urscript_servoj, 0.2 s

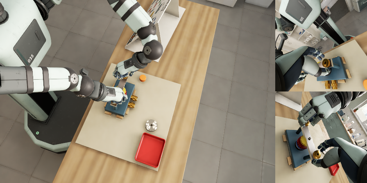R joints 145 13 33 122 19 6 -20, 470 -56 134, -1 0 -100, 88 48 -1, 36, tips 12 15 105, 20 63 105, 5 64 106, -8 34 53. L joints 123 3 21 73 -29 -81 -112, 471 66 135, 0 -1 -100, 90 44 -1, 36, tips 12 -15 104, 20 -64 105, 5 -64 105, -9 -35 52. Torso joints 699. Base. Camera 624 -368 936, -9 42 -90, 95 31 5
servoj([2.5305, 0.2237, 0.5834, 2.1315, 0.3284, 0.1023, -0.3443]) # right
rq_move(140) # right
set_thumb([0.012, 0.015, 0.105]) # right
set_index([0.020, 0.063, 0.105]) # right
set_middle([0.005, 0.064, 0.106]) # right
set_ring([-0.008, 0.034, 0.053]) # right
servoj([2.1548, 0.0582, 0.3680, 1.2687, -0.4994, -1.4190, -1.9569]) # left
rq_move(140) # left
set_thumb([0.012, -0.015, 0.104]) # left
set_index([0.020, -0.064, 0.105]) # left
set_middle([0.005, -0.064, 0.105]) # left
set_ring([-0.009, -0.035, 0.052]) # left
set_torso([0.699])
set_base([0.000, 0.000, 0.0000])

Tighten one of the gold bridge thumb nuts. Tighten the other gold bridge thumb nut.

servoj([2.4642, 0.3490, 0.5076, 2.0105, 0.0719, -0.1750, -0.9318]) # right
set_index([0.020, 0.064, 0.105]) # right
set_ring([-0.008, 0.034, 0.055]) # right
servoj([2.2514, 0.1906, 0.3800, 1.4899, -0.3741, -1.0926, -1.7096]) # left
set_thumb([0.012, -0.015, 0.105]) # left
set_ring([-0.009, -0.034, 0.055]) # left
set_base([0.000, 0.000, 0.0001])
